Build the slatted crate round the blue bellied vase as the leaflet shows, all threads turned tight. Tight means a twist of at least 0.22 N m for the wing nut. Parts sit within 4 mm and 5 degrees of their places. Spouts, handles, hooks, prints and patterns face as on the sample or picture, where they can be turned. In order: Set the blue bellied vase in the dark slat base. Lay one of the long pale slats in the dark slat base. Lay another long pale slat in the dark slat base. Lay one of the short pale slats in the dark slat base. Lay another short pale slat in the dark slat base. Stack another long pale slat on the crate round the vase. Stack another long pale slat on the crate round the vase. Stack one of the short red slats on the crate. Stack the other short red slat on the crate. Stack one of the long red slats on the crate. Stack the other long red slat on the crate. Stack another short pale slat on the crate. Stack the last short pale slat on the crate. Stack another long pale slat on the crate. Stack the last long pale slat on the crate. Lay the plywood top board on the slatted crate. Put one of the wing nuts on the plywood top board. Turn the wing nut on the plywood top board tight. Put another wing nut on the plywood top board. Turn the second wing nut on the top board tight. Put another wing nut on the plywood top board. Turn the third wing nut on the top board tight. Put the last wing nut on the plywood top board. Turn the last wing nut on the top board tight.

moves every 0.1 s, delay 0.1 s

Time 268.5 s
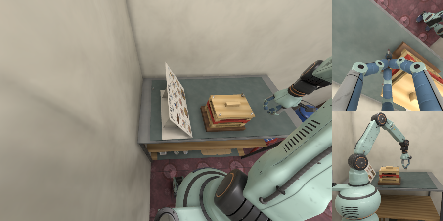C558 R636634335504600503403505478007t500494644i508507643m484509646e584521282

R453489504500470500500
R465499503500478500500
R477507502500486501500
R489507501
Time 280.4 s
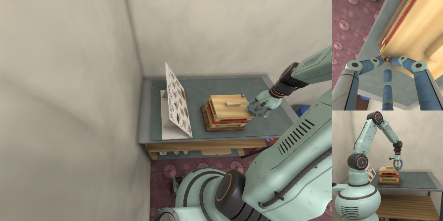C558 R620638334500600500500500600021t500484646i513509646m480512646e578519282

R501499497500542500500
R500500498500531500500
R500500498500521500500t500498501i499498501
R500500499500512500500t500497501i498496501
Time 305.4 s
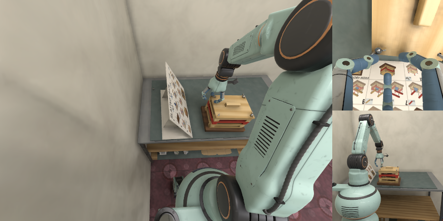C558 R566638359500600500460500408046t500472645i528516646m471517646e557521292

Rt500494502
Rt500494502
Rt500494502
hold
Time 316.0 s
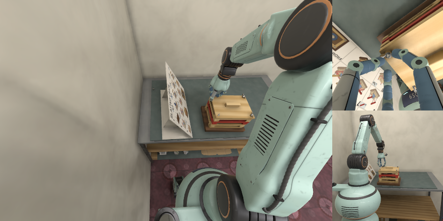C558 R569637361500600500543500410027t500485646i527502649m480512646e559521293

R504502501500481500500t500499500i494500499
R507501500500461500500i501500500m499501500
R508501502500452500500m502499500
R507499503500452500500m504498500
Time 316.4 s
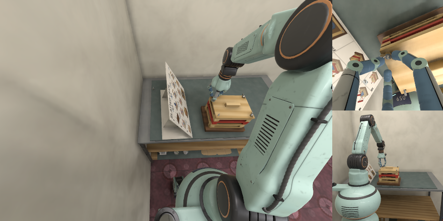C558 R571638361500600500568500427025t500485646i524503649m480512646e559522293

R504492503500463500500t500498500i503502500
R502485502500475500500t500498500m503498500
R500477501499486500500t500498500i498503499
R498472505499493500500i493504498
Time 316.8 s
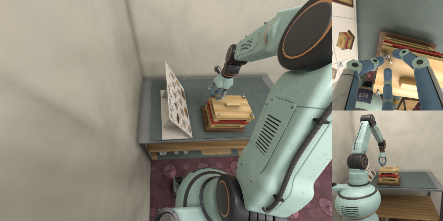C558 R573634362500600500597500475027t500483646i528504649m484510646e560521292

R491471521498488499500i491504498
R482475537496479498500i492503498
R472479544495475497500
R462481544495473497500i496501499
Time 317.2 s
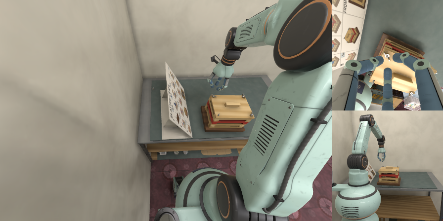C558 R569622371502600497600498496022t500482646i520508647m484509646e558522294

R454482537496473496500
R450485530497473496500
R445486525497472496500
R442488520498472496500
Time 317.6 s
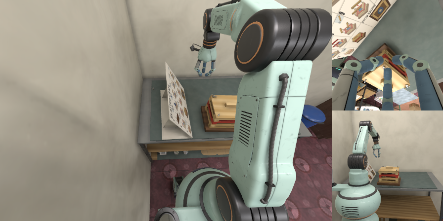C558 R550614387510599493593494537020t500482646i517509646m484509646e549533307

R441490515498472495500
R441491511498471495500
R439493511499469494500
R441495510500468494500
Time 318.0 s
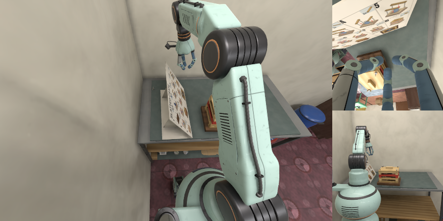C558 R524609394520598495567490573020t500482646i516509646m484509646e534542313

R442498512501465494500
R445501515502462493500
R453507520503461493500
R461514525504461494500
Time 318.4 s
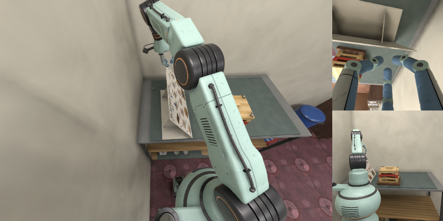C558 R499608400529595510520484597020t500482646i516509646m484509646e518554315

R472524531506461494500
R480533535506461495500
R486542534506465496500
R491550530506472498500
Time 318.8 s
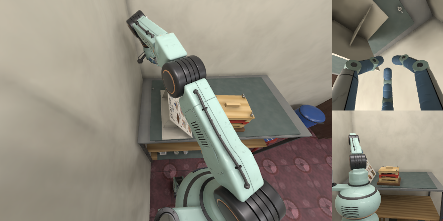C558 R485618413525591532460479589020t500482646i516509646m484509646e512562317

R493556523505478499500
R492559514504483499500
R490560504503487500500
R488561496502491501500
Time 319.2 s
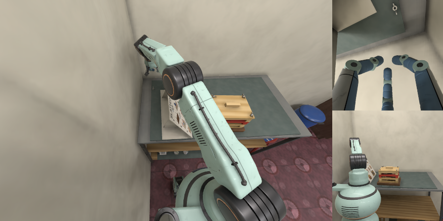C558 R481641423514588545431476569020t500482646i516509646m484509646e512568320

R486557490501494501500
R485551487501496500500
R487542489501496500500
R491531492501496500500
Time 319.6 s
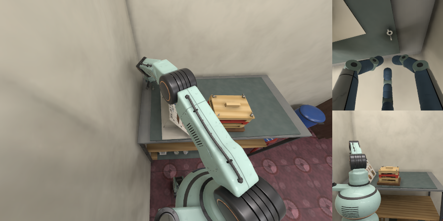C558 R474665420509587548424475560020t500482646i516509646m484509646e509576320

R496516496
hold
hold
hold
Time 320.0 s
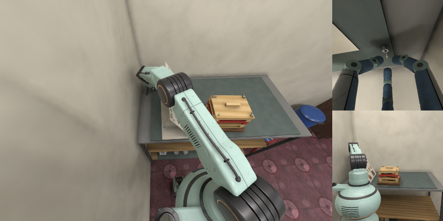C558 R472674418508587549422474557020t500482646i516509646m484509646e507579321

R501506503500497499500
R502512506500495498500
R502513507
R502511507
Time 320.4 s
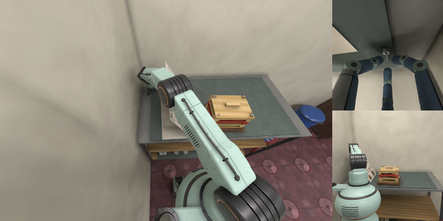C558 R473677420507587549419476554020t500482646i516509646m484509646e507582321

R501506504
hold
R500500500
hold
Rt500504500i496498500m503498500
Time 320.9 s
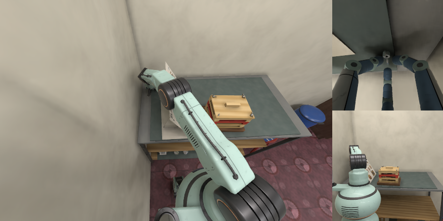C558 R473679421507587550419476554020t500482646i516509646m484509646e508586322

Rt500502499i496498498m504498498
Rt500503500i497498500m503498500
R500501500i497498499m503498499
Rt500501501i500500501m500500501
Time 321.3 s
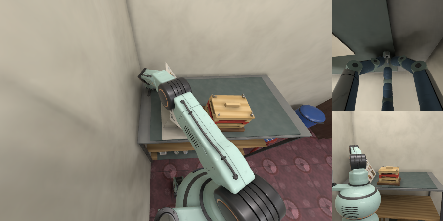C558 R473679421507587550419475554014t500485646i513507646m487507646e508586322

Rt500502500i497498499m503498499
Rt500499500i501500500m499500500
Rt500500501i500500501m499500501
R500500501t500499500i501501501
hold
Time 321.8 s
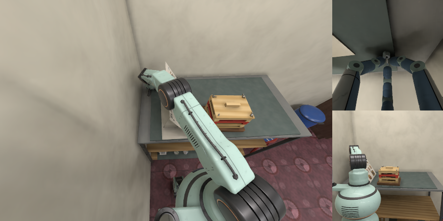C558 R473679421507587550419475554012t500485647i512507646m488507646e508586322

R500501500
hold
hold
Rt500504501i497498500m498502500
Rt500507498i494497497
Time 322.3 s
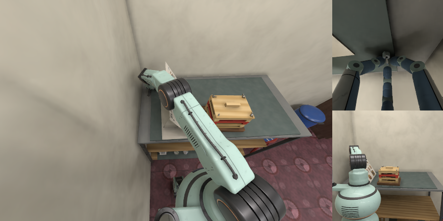C558 R473680421507587550419475554013t500485646i512507647m487507647e508587322

Rt500508497m498502500
Rt500509496i494497497m497501500
Rt500508496i495496497
Rt500508496
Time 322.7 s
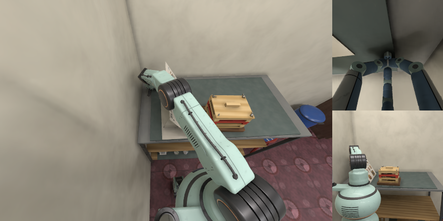C558 R473680421507587550419475554007t500492645i508506645m485509647e508587322

Rt500509495
Ri496494497
Rt500507496
Ri496493496
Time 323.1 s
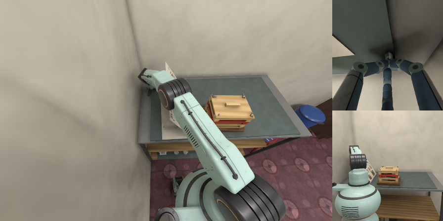C558 R473680421507587550419475554007t500495644i507507645m483509647e508587322

hold
hold
R500497498
R500493496
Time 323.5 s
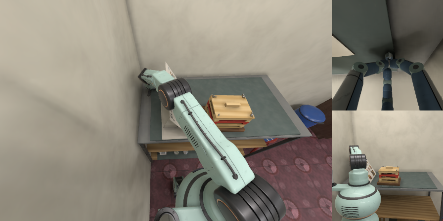C558 R473680421507587550419475554007t500495644i507507644m483509647e508587322

R499489494
R499485493
R500477494499498500500
R501467494499497500500
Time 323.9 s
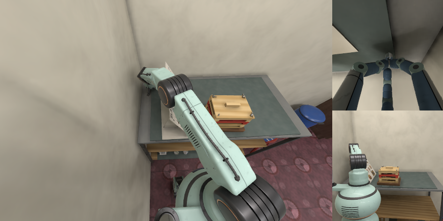C558 R473675419507586550419475554007t500495643i507507644m483509647e508580321

R502456490499496500500
R503447485499494500500
R505443480499493501500
R507443477498493501500
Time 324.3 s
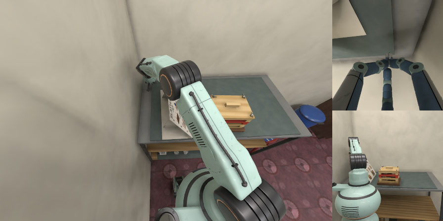C558 R473657414503587549416476548007t500495643i507507644m483509647e511563316

R509444475498493501500
R511446472498492501500
R514449470498492500500
R519451468498492500500
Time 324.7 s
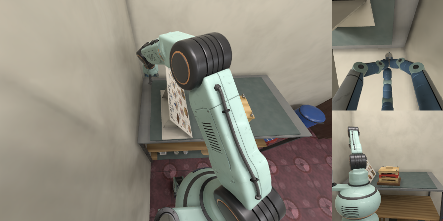C558 R477632403496588548411475539007t500495643i507507644m483509647e519540305

R526456466497491501500
R532463465497491501500
R539472465498491500500
R546480465498491500500
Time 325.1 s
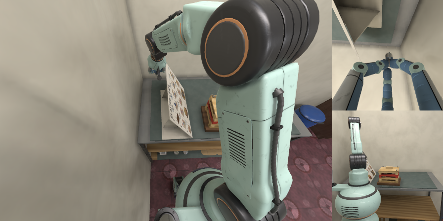C558 R487613389489589545407474528007t500495643i507507644m483509647e530522289

R551489468497492500500
R554496471497493500500
R555503473498493500500
R557507474498493500500
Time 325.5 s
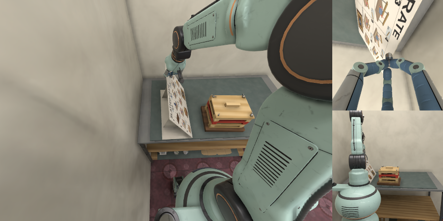C558 R508607374483590541405474517007t500495643i507507644m483509647e543512274

R556510475498493500500
R556512476498493500500
R556514477498494499500
R556516477499494499500
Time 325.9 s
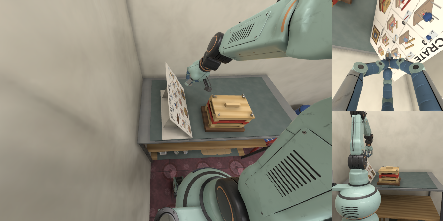C558 R533611363478590537404473507007t500495643i507507644m483509647e551509265

R555518477499494499500
R554519477498493499500
R554522476498493499500
R553523476498494499500
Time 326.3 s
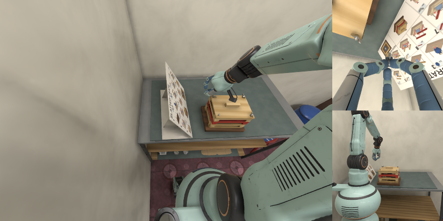C558 R557618353474591534404473498007t500495643i507507644m483509647e556509265

R548525477498494499500
R542527479498493499500
R531527484498494499500
R519523490499496499500
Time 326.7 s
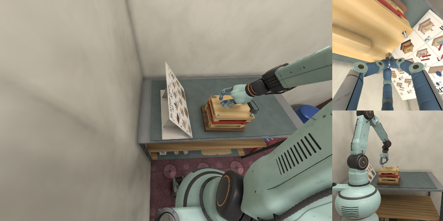C558 R578629342471591529404473489007t500495643i507507644m483509647e564511270

R508514495
hold
hold
hold
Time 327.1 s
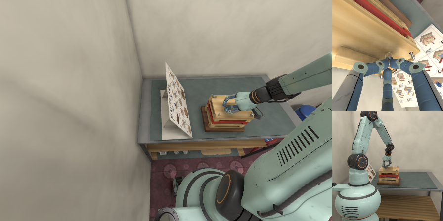C558 R583636339470591528405473486007t500495643i507507644m483509647e569513274

R500503500
R500506501
R500507501
R500507500
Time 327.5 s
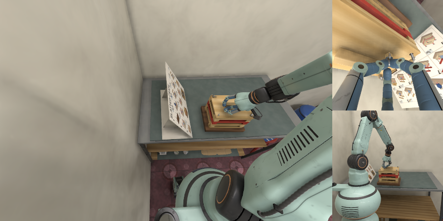C558 R583637340471592527405473486007t500495643i507507644m483509647e569514275

hold
R500501500
hold
hold
Rt500503498i498496498
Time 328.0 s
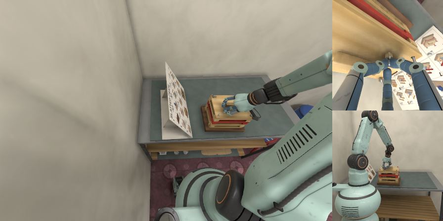C558 R583639340471592527405474486007t500495643i507507644m483509647e570514276

Rt500499500i499500500
Rt500498500i502501500m498501500
Rt500496500i504502500m496502500
Rm499501500
Rm501499500
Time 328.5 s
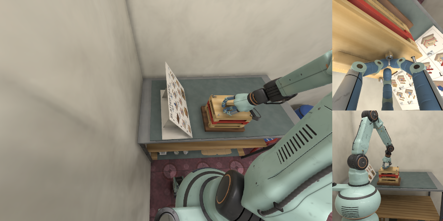C558 R583639340471592527405474486011t500492644i509509645m482510647e570514276

Rt500494501i503500501m503499500
Rt500493502i504500502
Rt500493503
R500499500i503500501
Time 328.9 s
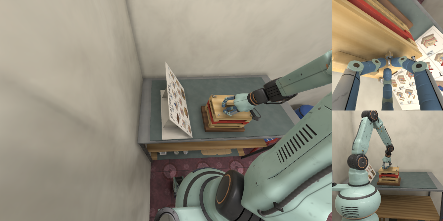C558 R583639340471592527405474486016t500487645i513509645m483510647e570514276

R499498500498500498500t500496502
R499498501495500495500t500496501
R498499501492500492500t500498500
R497499501490501490500
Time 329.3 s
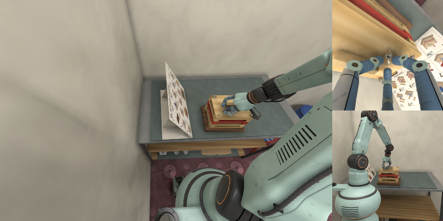C558 R583638340474593524404476487020t500482647i515509646m484509647e568514276

R497500502489501489500
R497501502489501488500
R498501502490501489500
R498501502491501491500
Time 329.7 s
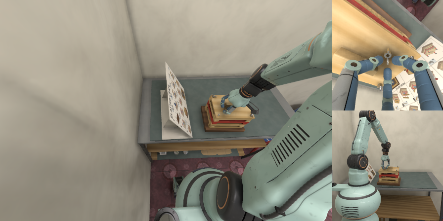C558 R582638340490599509401491491021t500481646i515509646m484509647e564514278

R499501501494500493500
hold
R500500500
hold
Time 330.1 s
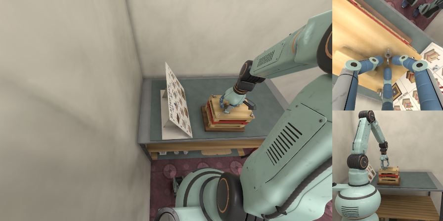C558 R582639340500600500400500491021t500481646i515509646m484509647e562515280

hold
Rt500505500i495496498
Rt500506499i495496497
Rt500506499i494497498
Rt500507498i494497497
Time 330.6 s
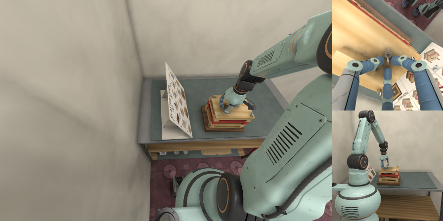C558 R582639340500600500400500491016t500485646i512507645m484509647e562515280

Rt500507498i494497497
Rt500507498i495497497
Rt500507497i495497497
Rt500507497i495496497
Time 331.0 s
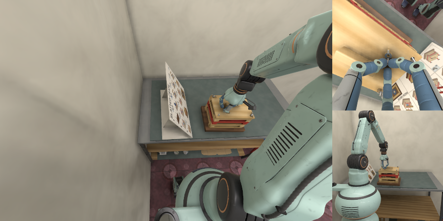C558 R582639340500600500400500491008t500491645i507505643m484509647e562515280

hold
Ri496494497
hold
hold
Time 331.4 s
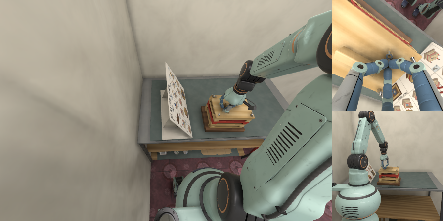C558 R582639340500600500400500491007t500493644i507506643m484509647e562515280

hold
hold
hold
hold
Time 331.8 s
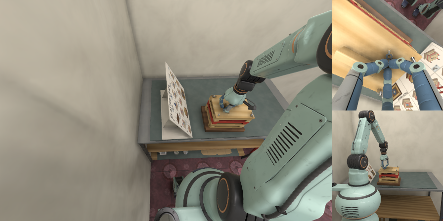C558 R582639340500600500400500491007t500493644i507506643m484509647e562515280

R500497500
R500493500
R499488499500499500500
R497486499500495500500
